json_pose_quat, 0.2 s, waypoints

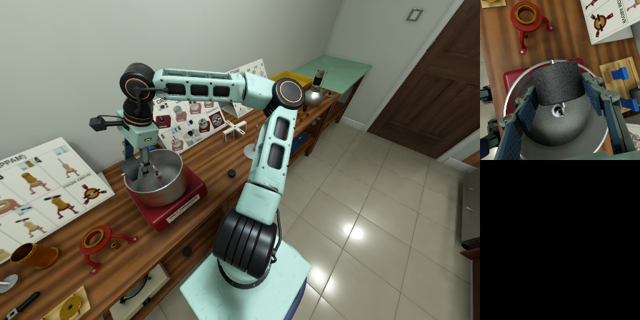R 452 69 266, 23 38 -90, 97 1 26, 69. Base. Camera -26 78 672, 45 -48 -75, -73 -68 0
{"arm": {"position": [0.452, 0.069, 0.266], "rotation": [0.045, -0.667, -0.709, -0.223], "gripper": 0.069}, "base": [0.000, 0.000, 0.000]}

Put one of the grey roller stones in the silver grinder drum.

{"arm": {"position": [0.451, 0.069, 0.253], "rotation": [0.045, -0.667, -0.709, -0.225], "gripper": 0.057}}
